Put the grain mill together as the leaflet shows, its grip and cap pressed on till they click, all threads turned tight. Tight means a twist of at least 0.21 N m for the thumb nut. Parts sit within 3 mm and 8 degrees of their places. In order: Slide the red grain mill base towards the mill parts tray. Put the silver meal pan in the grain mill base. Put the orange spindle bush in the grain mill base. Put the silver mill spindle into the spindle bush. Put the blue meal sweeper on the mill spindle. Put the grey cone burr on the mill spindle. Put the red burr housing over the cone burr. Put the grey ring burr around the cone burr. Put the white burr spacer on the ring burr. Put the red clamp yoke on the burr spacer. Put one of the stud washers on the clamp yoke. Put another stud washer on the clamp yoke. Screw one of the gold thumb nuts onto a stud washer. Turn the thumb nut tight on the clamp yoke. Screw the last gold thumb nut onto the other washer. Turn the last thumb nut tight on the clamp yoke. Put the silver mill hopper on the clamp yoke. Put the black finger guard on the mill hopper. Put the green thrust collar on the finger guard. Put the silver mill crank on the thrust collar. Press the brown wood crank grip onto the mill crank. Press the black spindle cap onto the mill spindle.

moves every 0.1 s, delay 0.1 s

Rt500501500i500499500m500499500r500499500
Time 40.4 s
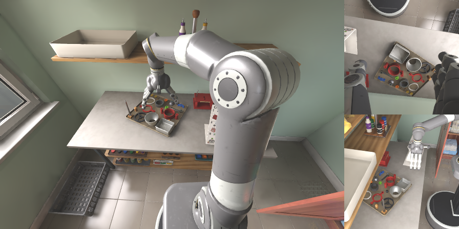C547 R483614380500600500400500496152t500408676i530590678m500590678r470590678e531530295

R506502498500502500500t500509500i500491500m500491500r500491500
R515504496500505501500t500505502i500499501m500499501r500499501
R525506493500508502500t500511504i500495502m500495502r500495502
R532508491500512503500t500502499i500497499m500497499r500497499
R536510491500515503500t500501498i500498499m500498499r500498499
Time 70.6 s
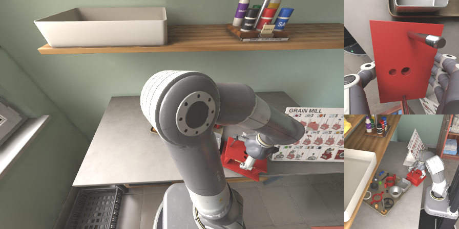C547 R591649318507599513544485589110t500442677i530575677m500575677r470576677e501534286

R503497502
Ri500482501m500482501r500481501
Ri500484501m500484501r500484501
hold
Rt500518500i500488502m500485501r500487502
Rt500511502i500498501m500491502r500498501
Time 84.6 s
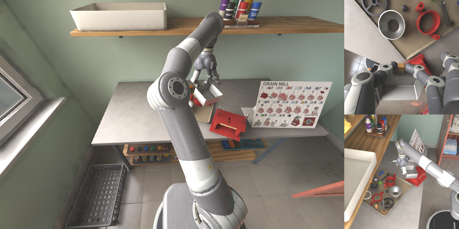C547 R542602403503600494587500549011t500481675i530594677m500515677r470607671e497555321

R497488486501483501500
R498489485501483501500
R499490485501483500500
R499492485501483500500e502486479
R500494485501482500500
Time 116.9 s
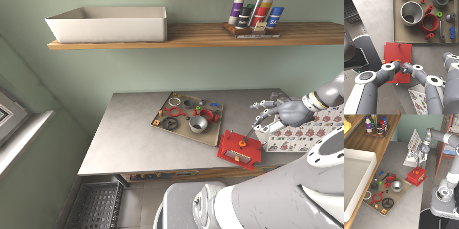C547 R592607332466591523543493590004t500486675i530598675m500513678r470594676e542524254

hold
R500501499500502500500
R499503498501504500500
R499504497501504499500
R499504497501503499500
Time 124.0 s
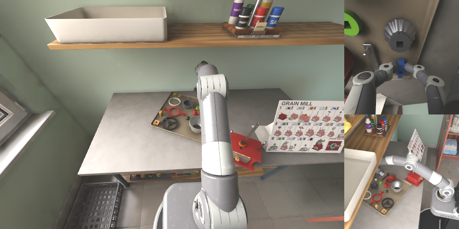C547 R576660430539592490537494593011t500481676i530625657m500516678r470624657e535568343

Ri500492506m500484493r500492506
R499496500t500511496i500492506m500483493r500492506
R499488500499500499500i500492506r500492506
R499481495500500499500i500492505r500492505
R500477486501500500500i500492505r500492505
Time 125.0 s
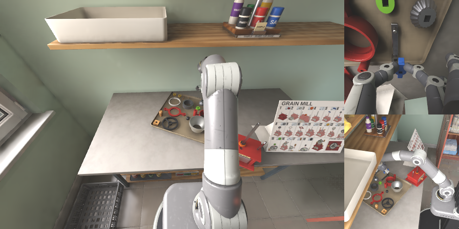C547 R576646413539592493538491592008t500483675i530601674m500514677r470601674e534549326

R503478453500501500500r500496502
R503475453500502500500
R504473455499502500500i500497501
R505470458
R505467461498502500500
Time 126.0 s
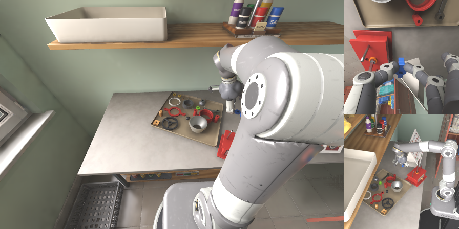C547 R580614366538592492541491591008t500483675i530595676m500514677r470594677e538525277

R504467472497502500500
R505467470
R506466466498501499500
R505471463498501499500
R504482464
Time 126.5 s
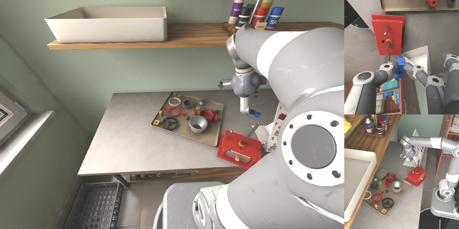C547 R583596348539591489542493590008t500483675i530595676m500514677r470594677e540524258

R504497473
R502510487
R501513497
R500507500
hold
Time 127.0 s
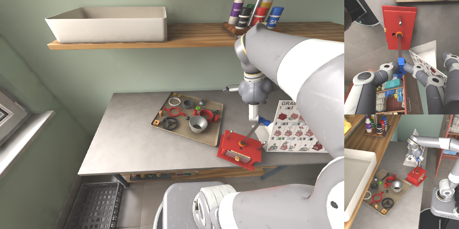C547 R584595336539591487543494590008t500483675i530595676m500514677r470594677e541525247

hold
hold
R500501500499500500500
R501503499499499499500
R501504499
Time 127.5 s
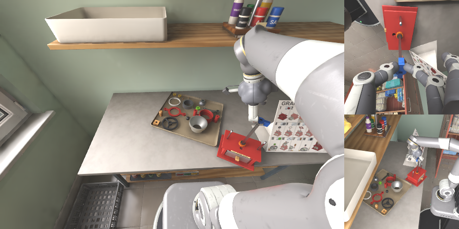C547 R584596336539591486543495590008t500483675i530595676m500514677r470594677e541525248

R500504499500499500500
R500505500500499500500
R500505500
R500505500
R500505500
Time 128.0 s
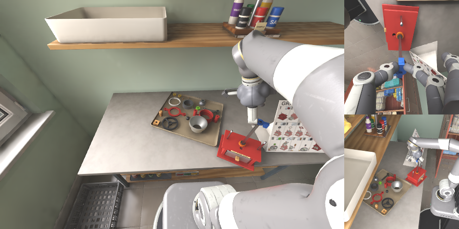C547 R584598335540591487542495591008t500483675i530595676m500514677r470594677e541525248

R500505500
R500505500
R500505500
R500505500
R500504500
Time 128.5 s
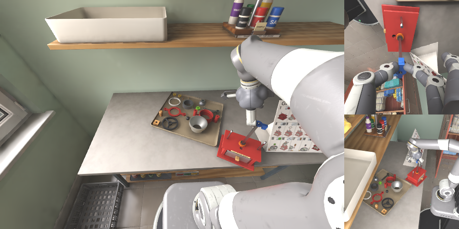C547 R584601335540591487542495591008t500483675i530595676m500514677r470594677e541525248

hold
hold
hold
R500505500
R500511499
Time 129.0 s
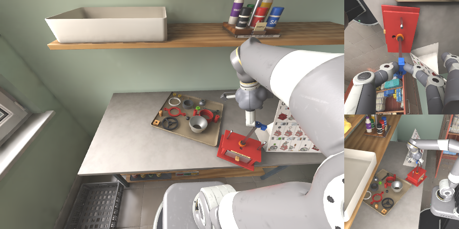C547 R584602335540591487541495591008t500483675i530595676m500514677r470594677e541525248

R500515499
R500518500
R500523500
R500526500501499500500
R500528500
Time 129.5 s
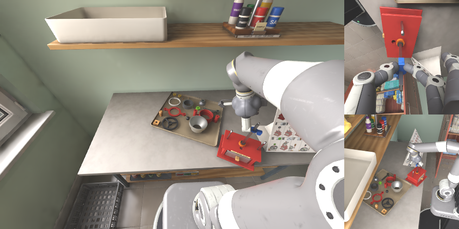C547 R585613335540591487541495591008t500483675i530595676m500514677r470594677e541525250

R499529500
R500529500
R500528499
R500525499
R500523500
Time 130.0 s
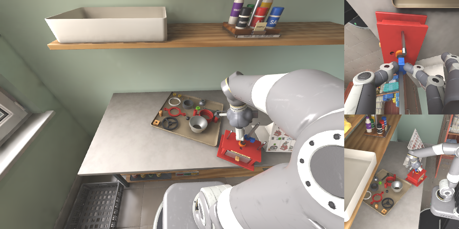C547 R584629335540591487541495591008t500483675i530595676m500514677r470594677e541524255

R500520500501500501500
R500515500
R500511500
R500508500
hold
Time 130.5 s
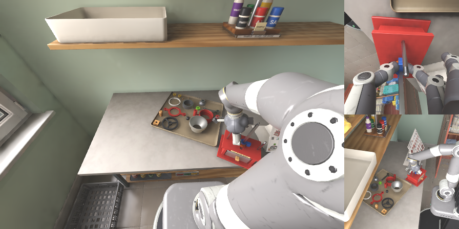C547 R585638335540591488541494591008t500483675i530595676m500514677r470594677e540524261

R500501500
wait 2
R500499500t500508497m500488495
Rt500503499m500496499
R500499500t500499500m500501500
R500498500t500498500m500502500
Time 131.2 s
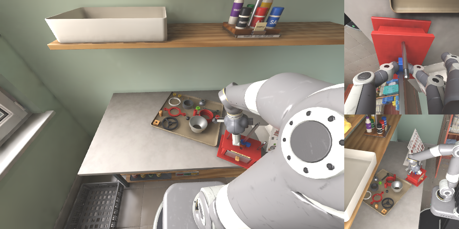C547 R585639335540591488541494591009t500482675i530595676m500515678r470594677e540524261

R500493500t500496500m500503500
R500488500t500495500m500503500
R500491500t500492500i500514492m500508500r500515492
R500497500i500520489r500520489
Ri500522486r500524485
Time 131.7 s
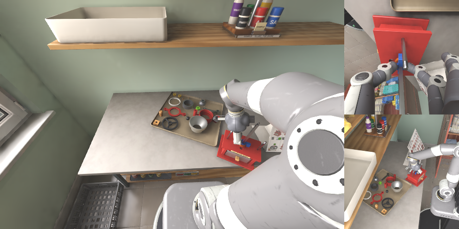C547 R584635335540591488541494591019t500477676i530597675m500520678r470597675e540524259

Ri500516488r500516489
Ri500510492m500502500r500510492
Rt500490504m500510503
Rt500471507i500503497m500531506r500502498
Rt500448504i500502499m500549503r500505496
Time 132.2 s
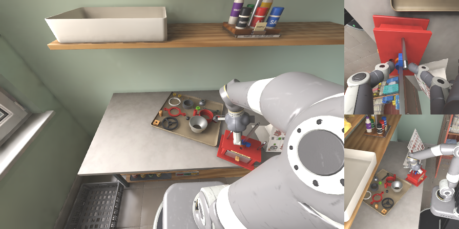C547 R584635335540591488541494591032t500471676i530623658m500527679r470621660e540524259

Rt500444497m500550498
Rt500460495m500538494r500504496
Rt500479495m500521495
Rt500488496
hold
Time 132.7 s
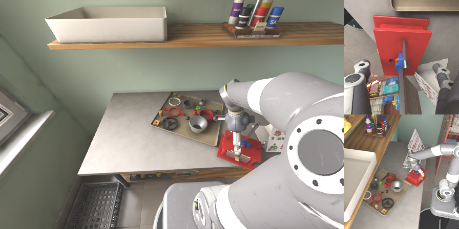C547 R584635335540591488541494591152t500412678i530625657m500587679r470624657e540524259

R499500501t500501498m500496499
R496502509501503500500t500504499m500495500
R493503519501507501500t500509500m500492500
R487503527502510502500
R481503533503513503500t500507500m500492500
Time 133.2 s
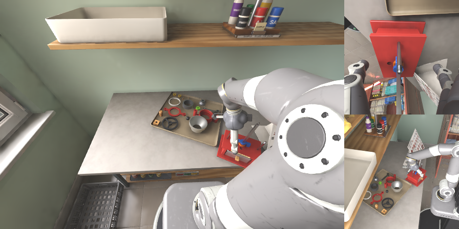C547 R583636339538591487546494589148t500413676i530625657m500584678r470625657e540524264

R477502537503515503500t500509499m500489499
R476501541504516503500t500509499m500489499
R479500543505517503500t500508500m500489500
R483499544505517504500t500506500m500493500
R487500547505516504500t500506500m500494500
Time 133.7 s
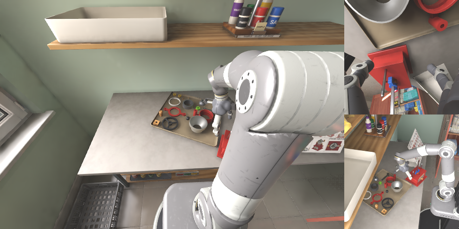C547 R571637360529594483570491571121t500425676i530625657m500569678r470625657e536527286

R492501549506516503500t500507499m500491500e493514539
R497501551507516503500t500508499m500495500
R501502552507516503500t500509499m500491500
R504504551506515504500t500509500m500488500
R505506551507514504500t500508500m500488500
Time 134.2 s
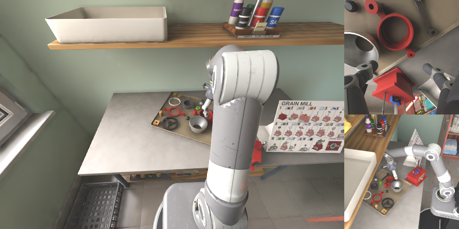C547 R566637388518597485589490544101t500435676i530625657m500559678r470625657e534536308

R503508551508514503500t500508500m500488495
R500510550507515503500t500508500m500488488
R495513549507514504500t500508500m500493492
R491516547508513504500t500508500m500495493
R489516541507511503500t500512492m500498497
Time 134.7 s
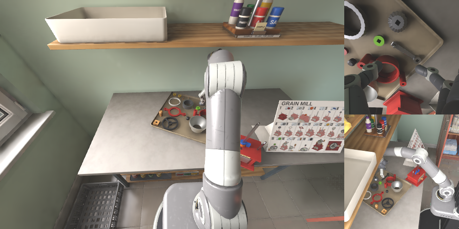C547 R566643416508599492598494517071t500446676i530625657m500540669r470625657e536551329

R488515535506508503500t500512488
R491512527505506502500t500508498i500498501m500493497r500498502
R496508519503504501500t500499500i500500499m500501499r500500501
R498504510502502501500t500501496i500501499
Rt500504498i500500501m500496499r500498502
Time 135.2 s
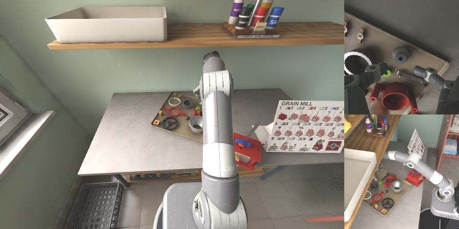C547 R560650434503600499600497501053t500458670i530623658m500534665r470624657e537564340

Rt500500498i500501500m500502501r500499500
Rt500500497r500501499
R500501500
R501507500500499500500r500505496
R501513499r500504497
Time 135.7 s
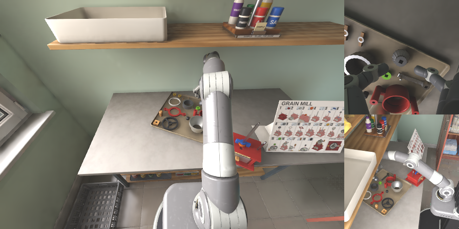C547 R560651435502600500600498500054t500460665i530625657m500538666r470622660e537564340

R501519500501499500500r500502498
R501520500
R501520500
R500519500
R500515500
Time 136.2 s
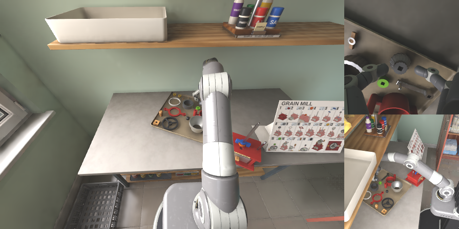C547 R561660435502600501600498502055t500460663i530625657m500538666r470623658e537566342

R499510500
R500505500500500500500
hold
hold
R500501500
R499502499t500502497m500496494r500502498
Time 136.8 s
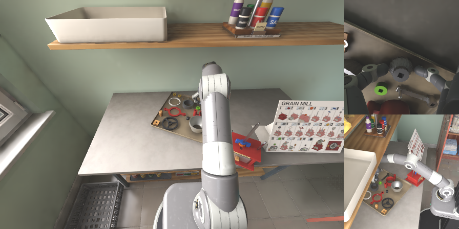C547 R561665435502600501600498502055t500460663i530625657m500538666r470623659e537567343

R499502499499500500500t500504495m500495495
Rt500504495m500495495
R500500501500500500500m500496499
Rt500500503m500496499r500502498
R500500500t500506503i500496503m500487496r500499501
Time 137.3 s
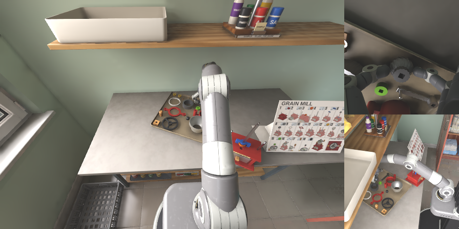C547 R560666435502600500600498502046t500464657i530625657m500533661r470622660e537568343

Rt500512500i500492506m500480491r500495504
Rt500514497i500492507m500479491r500492506
R500500500t500514495i500492506m500476489r500491507
R500493500t500515491i500492506r500492506
R500485499i500491506r500492505
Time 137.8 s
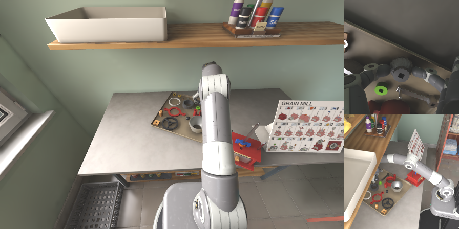C547 R560665435501600500600499502044t500464661i530615665m500532661r470614666e537568343

R500476497501504500500i500497502r500495503
R500471493502508500500r500496502
R500472483503513500500r500494503
R499476472503516501500
R497480465502517501500i500503498r500494503
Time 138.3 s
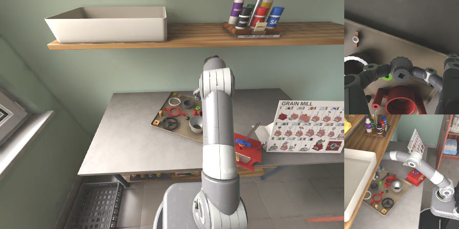C547 R560653429501600503599499486044t500464660i530605672m500532661r470604672e535559337

R496483462502518501500r500494503
R495485461502518501500
R495485460501517501500r500495502
R495484461500517501500
R495484463500518501500
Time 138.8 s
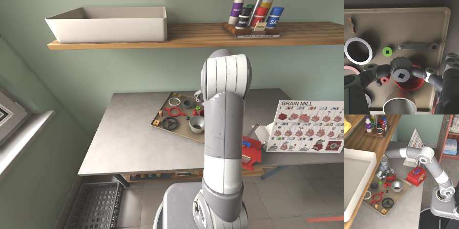C547 R558644408501600507589503454044t500464660i530604673m500532661r470596676e531541317

R495483464500518502500
R495481464499517502500
R496480465499517501500
R498478466499517501500
R500476467498518501500
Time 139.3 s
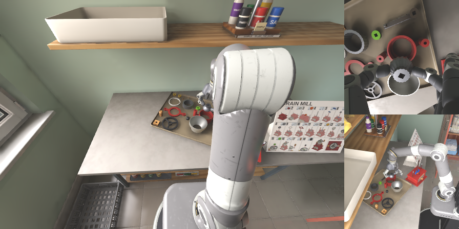C547 R555635388500600508568506427044t500464660i530604673m500532661r470595676e530530296

R503474467498518501500
R506472467498517501500
R510470466498517501500
R515468465497517501500
R519466465497517501500
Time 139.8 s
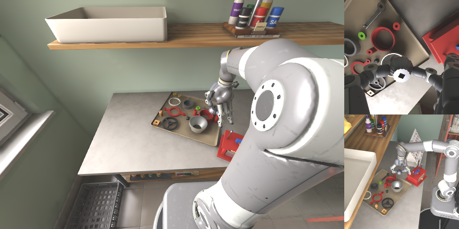C547 R558620369500600506539506408044t500464660i530604673m500532661r470595676e538525273

R523467465497515501500
R526469466496514500500
R529471467496513500500
R531472468497511500500
R534474468497510499500
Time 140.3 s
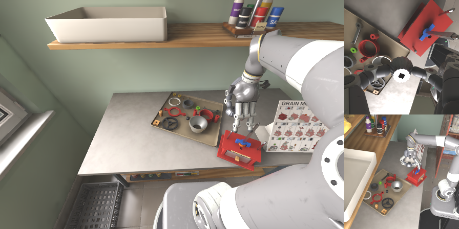C547 R572604349500600502512502401044t500464660i530604673m500532661r470595676e546525254

R535478468497509499500
R533484471497508500500
R530489475498507500500e495500495
R522499484498505499500e493500500
R512506491498503499500
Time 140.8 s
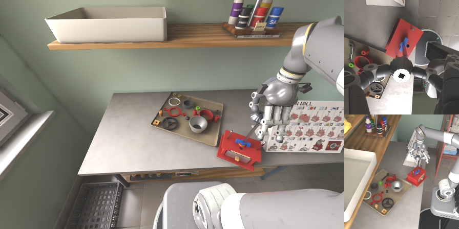C547 R589596334500600499496499400044t500464660i530605673m500532661r470595676e547526245

R505505497
R502501499
R500499500
hold
hold
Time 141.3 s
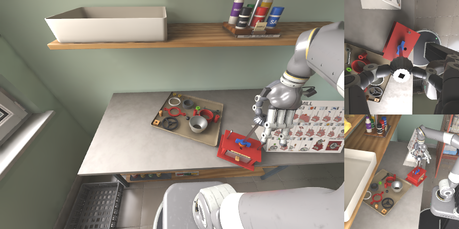C547 R591598332500600497495497400044t500464660i530604673m500532661r470595676e546526246

R499501500500500499500
R498503500499500499500
R498503500
R499504500
R500504499
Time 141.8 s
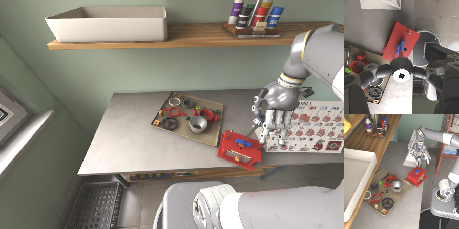C547 R590599332501600496495497400044t500464660i530605673m500532661r470595676e546526246

R500504499
R500504500500499499500
R500506500
R500505500500500500500
R500504500
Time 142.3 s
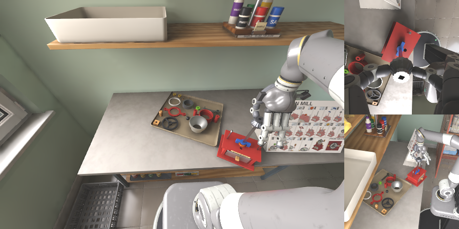C547 R590602332502600496495496400044t500464659i530605672m500532661r470595676e546526246

R500504500
R500503500
R500501500
hold
hold
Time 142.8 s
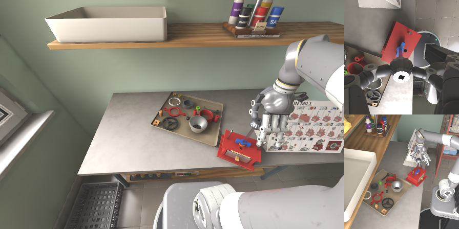C547 R590604332502600496495496400044t500464659i530605672m500532661r470595676e546526246

hold
hold
hold
R500494500
R500488500
R500486499
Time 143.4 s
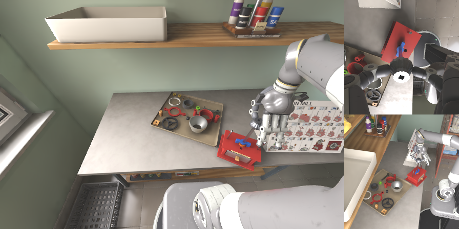C547 R590603332502600496495496400044t500464659i530605672m500532661r470595676e546526246

R500488500
R500493500
R500497500
hold
hold
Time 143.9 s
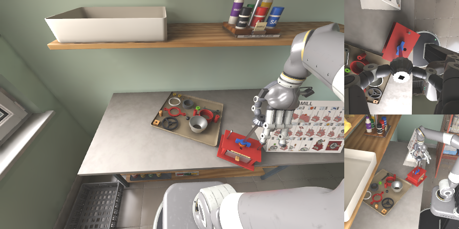C547 R591599332502600496495497400044t500464659i530605672m500532661r470595676e546526246

R500499500500500505500
R500499500500500509500
R500498500501500510500
R499498499501500509500
R500499499500500506500
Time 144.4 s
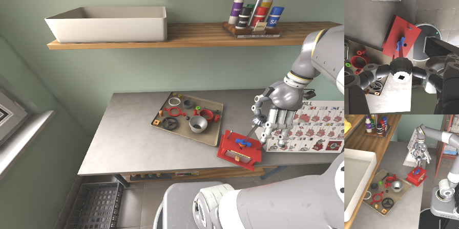C547 R590598332489599497496497400044t500464659i530605672m500532661r470595676e545525249

R500499501500500502500
hold
R500499499
Rt500514493m500476487
hold
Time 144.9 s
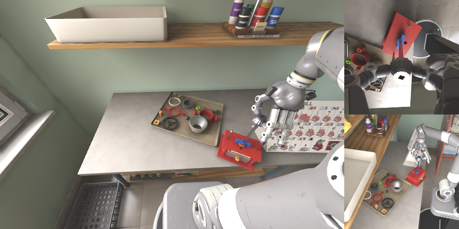C547 R590598332486599497496497400044t500464659i530605672m500532661r470595676e545525252

R500500500
R500502499
R500504499
R500504500
R500504500
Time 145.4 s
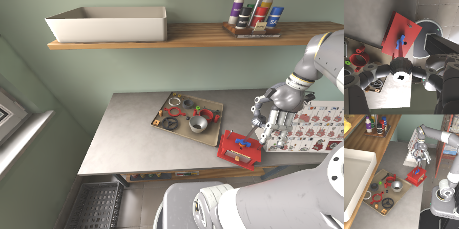C547 R590600332486599497496497400044t500464659i530605672m500531660r470595676e545525251

R500505500
R500498500
hold
hold
hold
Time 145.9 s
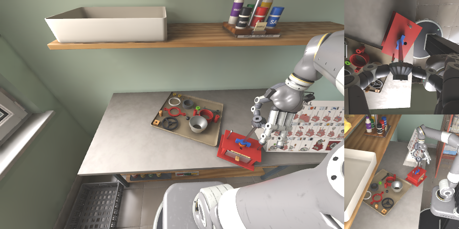C547 R590600332486599497496497400044t500464659i530605672m500531660r470595676e545525251

hold
hold
R500496500
R500494500
R500495500
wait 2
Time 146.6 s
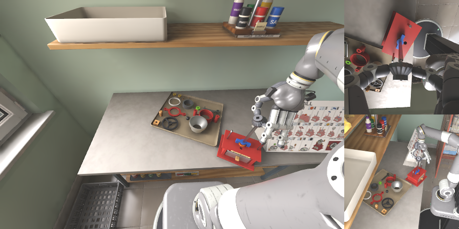C547 R590599332486599497496497400044t500464659i530605672m500531660r470595676e545525251

hold
R501499499500501506500
R502499499501501512500
R503500501501500515500
R503500500501500515500
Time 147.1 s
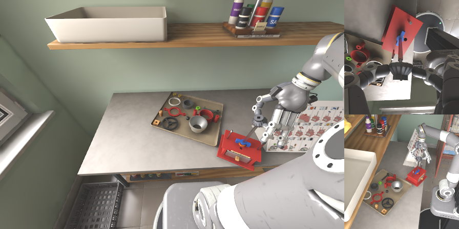C547 R590599332475597498496497400044t500464659i530605672m500531660r470595676e545524256

R503500500501500515500
R503499499501500515500
R503500500501500514500
R503500500501500514500
R503500499501500515500
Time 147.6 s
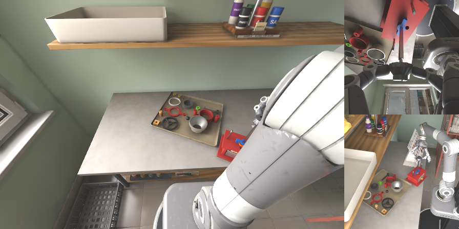C547 R591599332449586500496498400044t500464659i530605672m500531660r470595676e545525276

R503501500501500515500
R502501500501500515500
R502500500501500513500
R502500500501500507500
hold
